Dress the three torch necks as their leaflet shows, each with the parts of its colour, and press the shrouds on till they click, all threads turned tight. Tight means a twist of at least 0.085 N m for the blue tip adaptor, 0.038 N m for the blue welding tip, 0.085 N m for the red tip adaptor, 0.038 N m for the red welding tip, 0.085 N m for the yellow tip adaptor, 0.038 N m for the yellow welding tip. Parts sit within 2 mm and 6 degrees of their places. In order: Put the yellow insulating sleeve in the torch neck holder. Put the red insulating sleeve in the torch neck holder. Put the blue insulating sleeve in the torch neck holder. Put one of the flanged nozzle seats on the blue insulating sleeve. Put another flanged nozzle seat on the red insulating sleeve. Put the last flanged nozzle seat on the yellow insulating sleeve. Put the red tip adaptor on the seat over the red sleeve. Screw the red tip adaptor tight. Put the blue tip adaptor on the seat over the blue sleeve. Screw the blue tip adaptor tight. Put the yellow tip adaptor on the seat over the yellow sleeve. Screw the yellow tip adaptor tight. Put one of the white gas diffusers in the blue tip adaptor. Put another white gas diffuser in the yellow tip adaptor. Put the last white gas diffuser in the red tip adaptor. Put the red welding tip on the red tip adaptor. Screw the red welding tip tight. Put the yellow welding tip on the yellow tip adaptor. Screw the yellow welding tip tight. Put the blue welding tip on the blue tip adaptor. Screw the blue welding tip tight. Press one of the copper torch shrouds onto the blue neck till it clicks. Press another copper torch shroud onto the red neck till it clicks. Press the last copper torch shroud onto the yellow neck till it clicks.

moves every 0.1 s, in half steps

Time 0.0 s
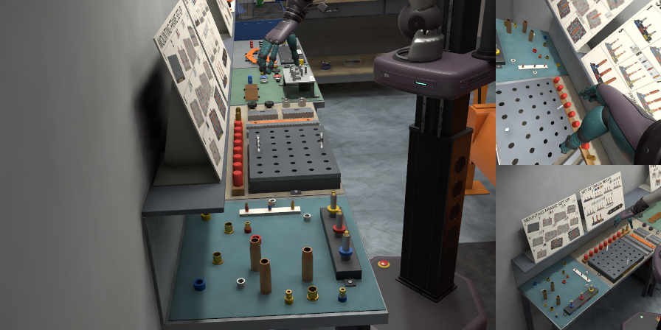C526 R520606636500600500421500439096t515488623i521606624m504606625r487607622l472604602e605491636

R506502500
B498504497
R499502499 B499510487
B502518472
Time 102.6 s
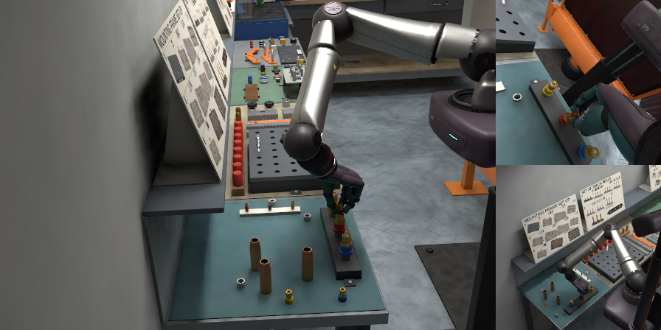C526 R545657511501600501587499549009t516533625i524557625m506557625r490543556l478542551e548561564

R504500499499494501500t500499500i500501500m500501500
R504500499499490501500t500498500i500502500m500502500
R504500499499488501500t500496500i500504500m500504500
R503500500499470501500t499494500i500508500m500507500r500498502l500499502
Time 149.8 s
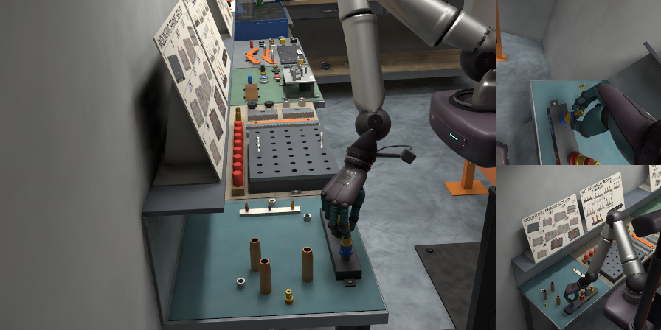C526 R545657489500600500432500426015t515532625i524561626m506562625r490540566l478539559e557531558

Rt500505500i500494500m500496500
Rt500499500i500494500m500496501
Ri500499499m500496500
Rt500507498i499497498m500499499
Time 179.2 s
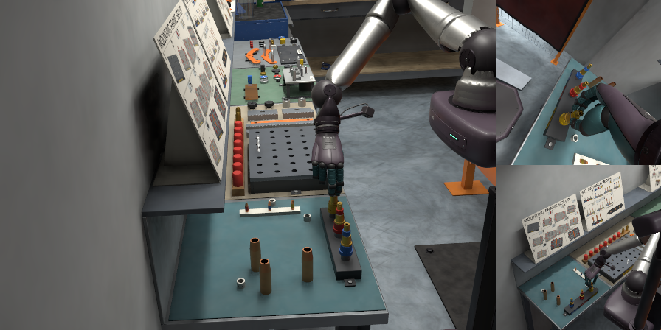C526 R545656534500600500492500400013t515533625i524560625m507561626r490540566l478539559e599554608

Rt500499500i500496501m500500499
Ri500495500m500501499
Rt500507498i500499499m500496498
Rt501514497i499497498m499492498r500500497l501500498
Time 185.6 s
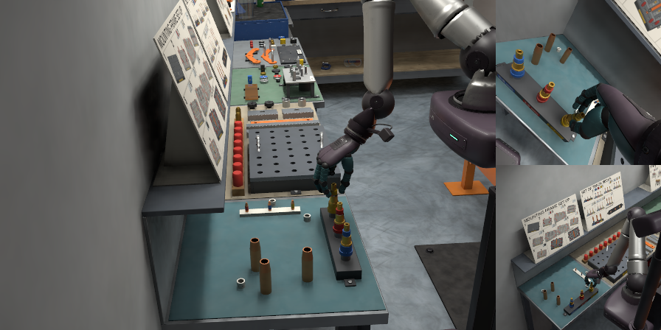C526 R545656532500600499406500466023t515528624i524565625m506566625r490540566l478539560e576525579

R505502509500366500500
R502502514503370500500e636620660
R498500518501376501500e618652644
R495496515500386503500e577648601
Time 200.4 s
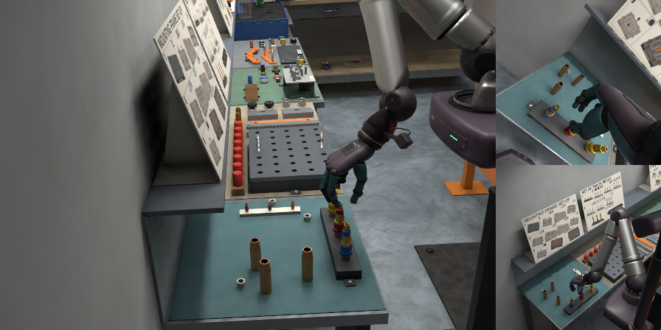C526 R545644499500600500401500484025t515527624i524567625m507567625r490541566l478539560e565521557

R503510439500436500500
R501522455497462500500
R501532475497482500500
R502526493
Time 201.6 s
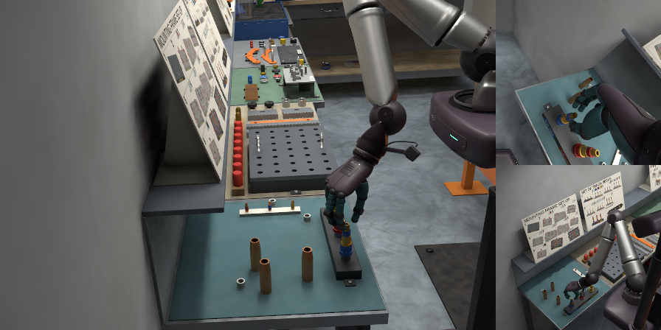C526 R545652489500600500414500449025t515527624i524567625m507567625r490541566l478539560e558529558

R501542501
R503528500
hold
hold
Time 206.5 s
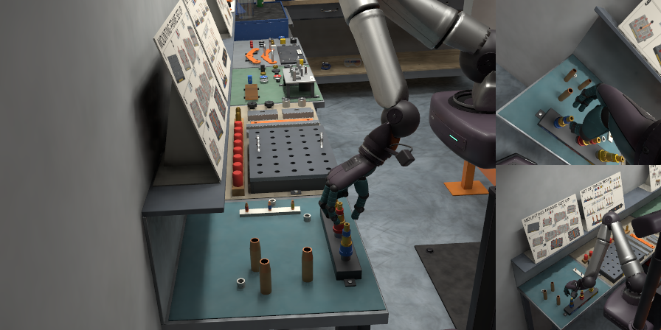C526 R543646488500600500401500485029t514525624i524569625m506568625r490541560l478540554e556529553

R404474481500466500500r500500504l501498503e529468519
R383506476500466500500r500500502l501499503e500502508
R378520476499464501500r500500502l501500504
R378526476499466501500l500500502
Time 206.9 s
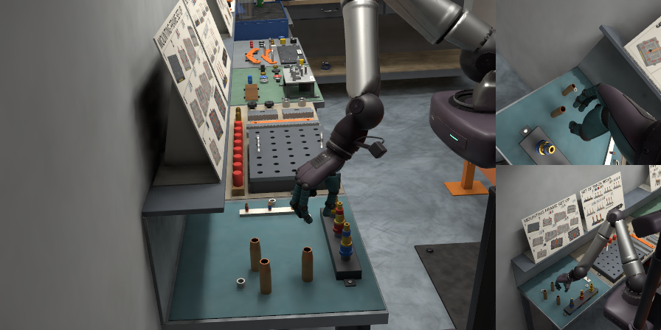C526 R526644485501600500406501466028t515525624i524568625m506568625r490541564l479539558e559526555

R379528477499464501500r500499501l500500501
R379528474499466501500r500499501
R379530474500466500500
R380536476500466500500
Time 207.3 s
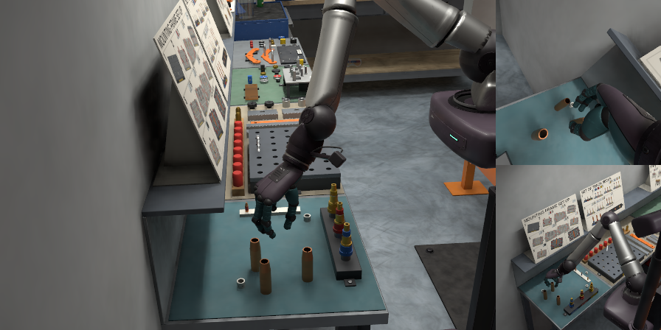C526 R508649481501600500413500450028t515525624i524568625m506568625r490540565l479539559e554529547

R387546478500466503500
R407564481500476503500
R434582486500486503500
R463590493
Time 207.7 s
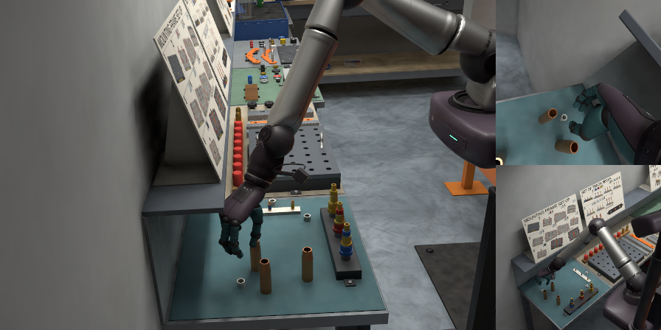C526 R488659477500600500424500435028t515525624i524568625m506568625r490540566l479539559e548537533

R486588500
R497572503
R503554503
R503532500
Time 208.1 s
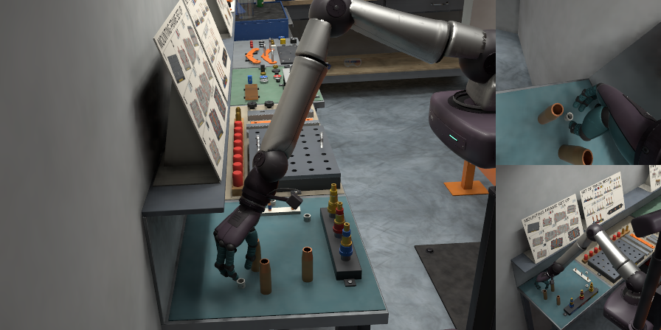C526 R486672477500600500424500435028t515525624i524568625m506568625r490540566l479539559e543551536

hold
hold
hold
hold
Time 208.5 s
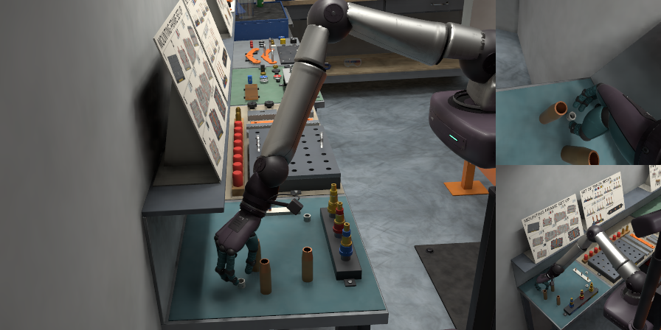C526 R486674477500600500424500435028t515525624i524568625m506568625r490540566l479539559e542553537

R503510503
R503518500
R503524500
R503520500
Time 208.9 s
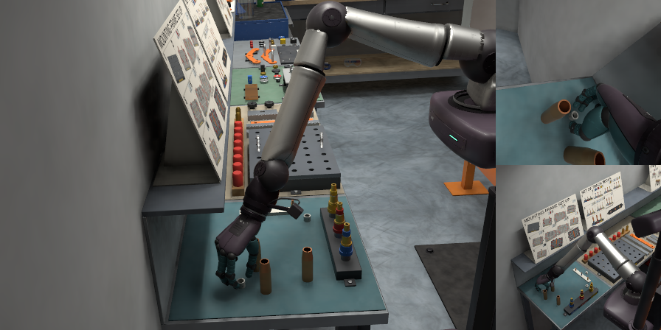C526 R486677477500600500424500435028t515525624i524568625m506568625r490540566l479539559e541556538

R501514501
hold
hold
hold
Rt500504500i500496500m500496500
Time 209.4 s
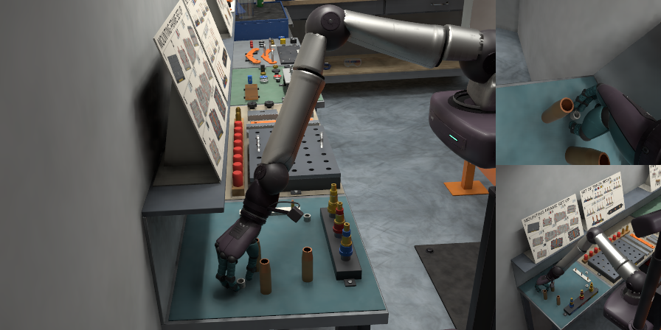C526 R486679477500600500424500435028t515525624i524568625m506568625r490540566l479539559e541558538

hold
Ri500496500m500496500
Rt500503500i500496500m500495500
Rt500503500i500496500
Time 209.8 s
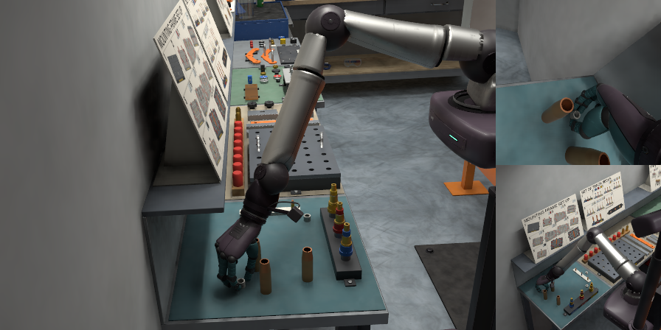C526 R486679477500600500424500435018t515530624i524563625m506562625r490540566l479539559e541558538

Ri500496500m500495500
Rt500503500i500496500m500495500
Rt500499500i500496500m501500500
Ri500495500m500501500
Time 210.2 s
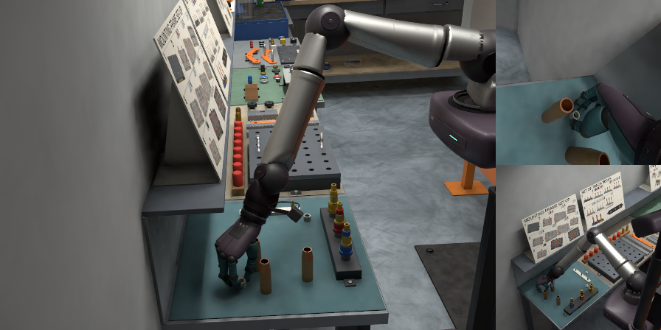C526 R486679477500600500424500435014t515530624i524559626m507560626r490540566l479539559e541558538

Rt500504499i500499499m500498499
Rt501511498i499498499m499494498r500500498l500501498
Rt501510498i499499499m500495498r500500497l501500497
R501494501t501507498m500497499
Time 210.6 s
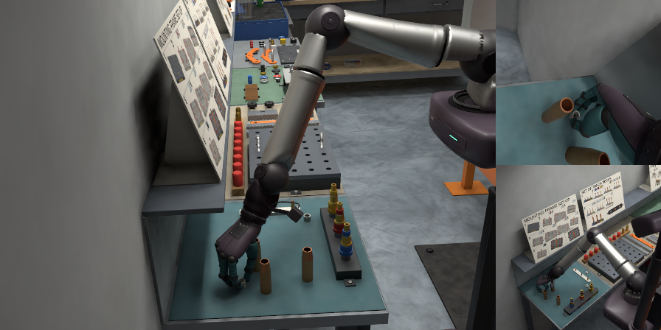C526 R486679477500600500424500435012t515532624i524559625m506559625r490540563l479539557e541558538

R501472501499502499500t501507498i499496499m500496499r500500497l501501497
R504442502499504499500t501509497m500495498r500500497l501500498
R508408503500506500500l500500498
R518386505500508500500r500500497l500500498e536390482
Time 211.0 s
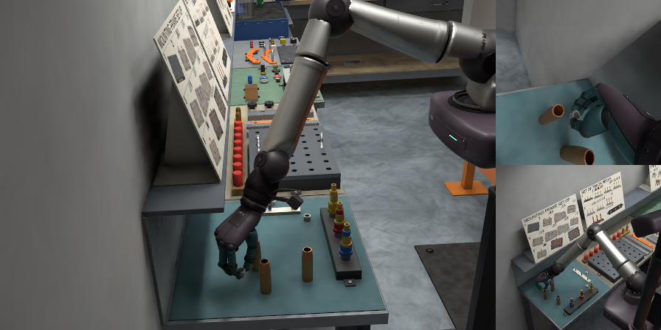C526 R487669477500600500423500437012t515533624i523560626m507559625r491540560l479539555e543550537

R541384508500508500500t500508498i499495498l500500498e545390507
R568396516500508500500e549404537
R597422524500508500500t500510497i499494498m499494497r499501498l500501498
R617444530500508500500t501513496
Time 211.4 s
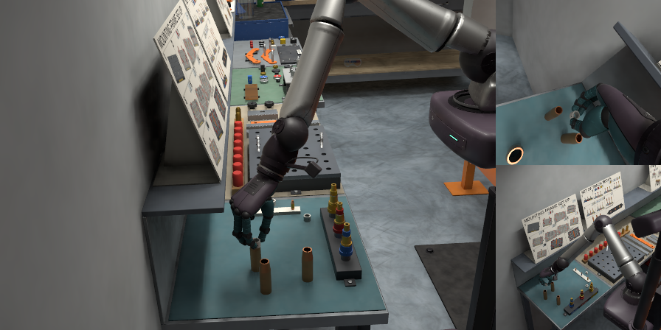C526 R498653479500600500420500441011t515532624i523559625m506558625r490541558l479540552e550534542

R628462530500508500500
R631470530500508500500i499494498r500501499l500501499e536488587
R632474529500508500500e535490577
R632476529499510499500r500501499l500501499e534490564
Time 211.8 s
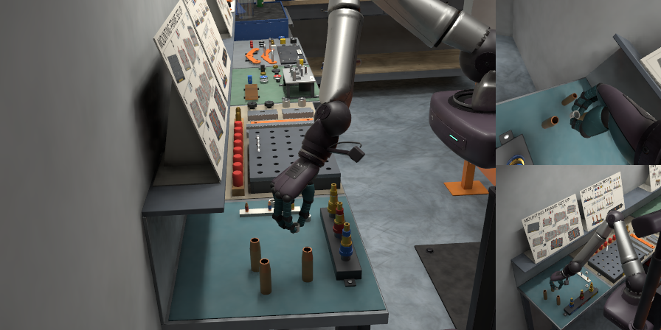C526 R517648483499600500417499444011t515533624i523559625m506558625r490541557l478541551e557531558

R631476530499508499500e534488553
R627478528501508499500e529490545
R615486525501506499500e520498536
R597496521
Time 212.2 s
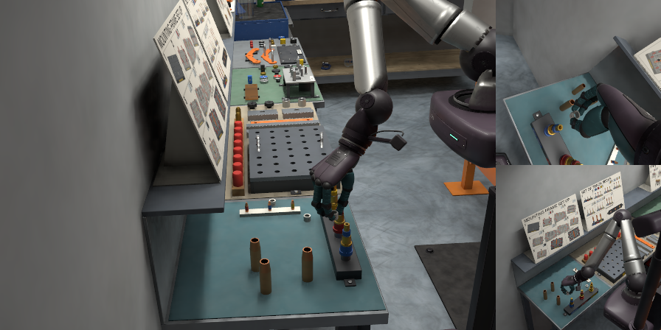C526 R540644488500600500414500449011t515533624i523559625m506558625r490542556l478542551e562530566

R565514513
R534526506t500508498i499496499m500496499r500501499
R511526503
hold
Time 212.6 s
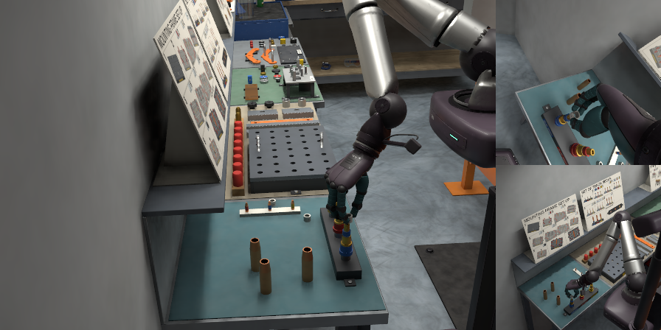C526 R546648489500600500414500449012t515532624i523559625m506558626r490543555l478542551e560534569

hold
hold
hold
R501500501499502501500
R500500500498502504500
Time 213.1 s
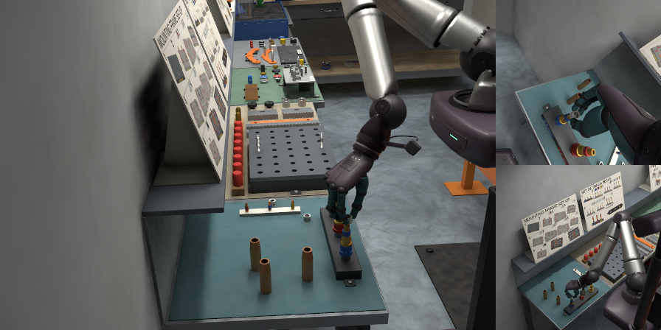C526 R546648489500600500414500449012t515532624i523559625m506558626r490543555l478542551e560535569

R500500500497500506500
R500500500
R500504500500500503500
R501508501
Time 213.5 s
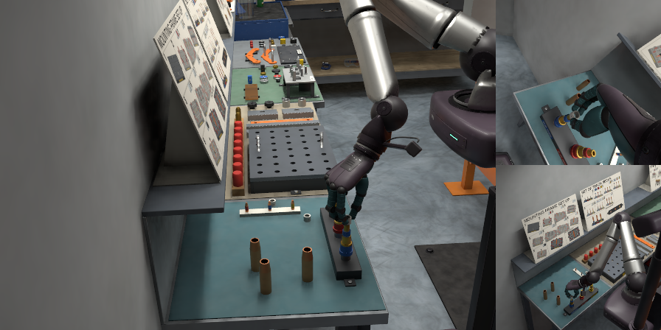C526 R545649489498600499414497449012t515532624i523559625m506558626r490543555l478542551e559537570

R503512500
R503514500
R503514500t499508498
R501514501
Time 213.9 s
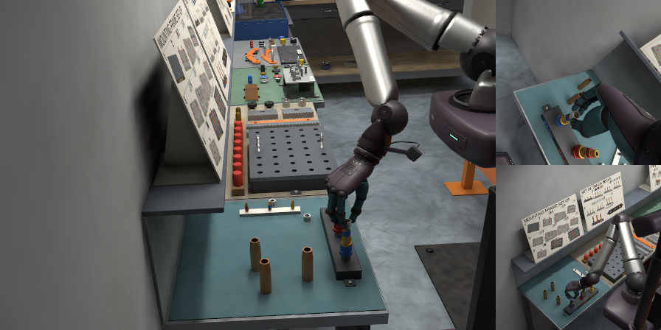C526 R545651489497600499414497449012t514532624i523559625m506558626r490543555l478542551e558540570

R501514501
R501514501
R503512500e494520506
hold
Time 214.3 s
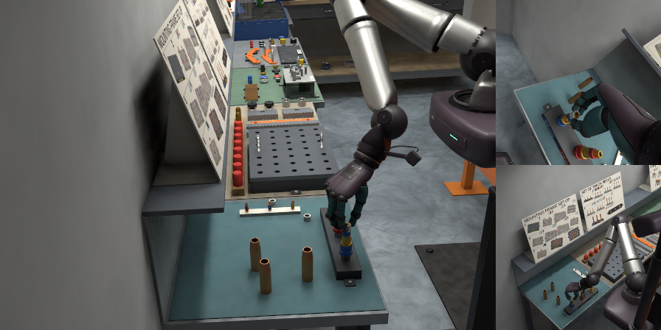C526 R545653489497600499414497449012t514532624i523559625m506558626r490543555l478542551e557543570

hold
Rt501510497i500495498m500495497
Rt501511497m500494497
Rt501513496i499494498m500493497
Rt501511497i499495498m500494498
Rt500504499i499498499m500498499
R501500501t500499500i500501500m500501500
R501498501500498500500t500497500i500503500m500503500
R501496501t500495500i500505500m500505500
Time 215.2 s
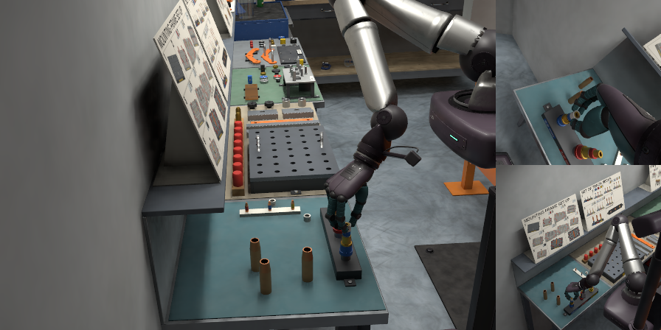C526 R545653489497600499414497449013t514531624i524560625m506559625r490543555l478542551e557543570

R495482513500502500500t500493500i500508500m500509500r500499504l500499503
R488464528500508500500t501496500
R473458556500514500500m500504500r500498507l501498506
R458464584500520500500r500499504l500499503e571440548
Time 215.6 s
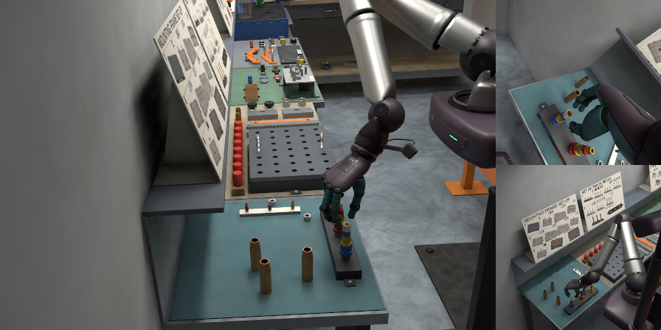C526 R544650491498600499413497451027t514525624i524567625m506568625r490542559l478541553e561537572

R447486603499522499500e571464560
R442506613499524499500r500500502l500500502e562488562
R439522616499524499500e551506556
R441532615501524499500r500500502e541516552
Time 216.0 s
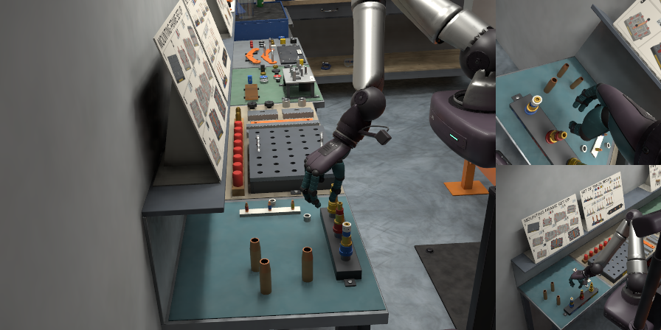C526 R534649510498600499407498464028t515526624i524568625m506568625r490541563l478540557e572533582

R442534613501524499500r500500502l501500502e534520547
R442534613501524499500r500500502
R442534613500526500500
R442536613500526500500
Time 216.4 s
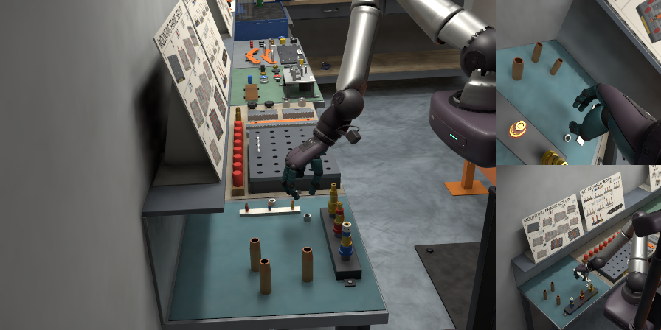C526 R524655530499600499403499477028t515526624i524568625m506568625r490541566l479540559e578536589

R442536613500524500500e516524526
R442536613501524499500e512526524
R444536612500524500500e507530521
R445538608500524500500e500532517
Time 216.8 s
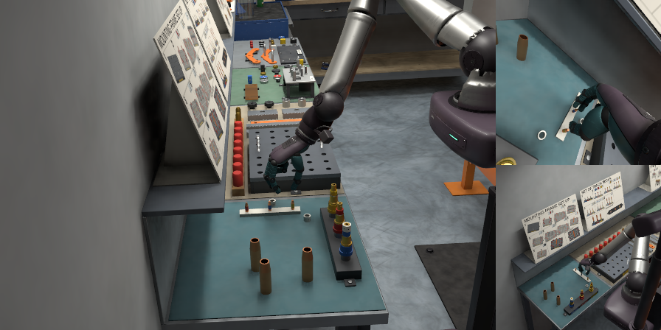C526 R515660546500600499401500490028t515526624i524568625m506568625r490541566l479540559e580540593

R455548589500518500500e495544518
R467556564
R482558536
R493552515
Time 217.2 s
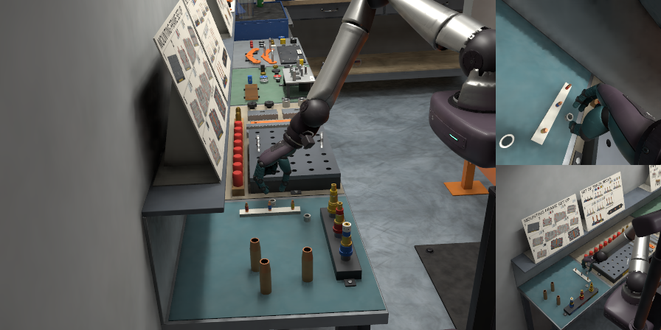C526 R508670561500600499400500499028t515526624i524568625m506568625r490541566l479540559e579548596

R498534504
hold
hold
hold
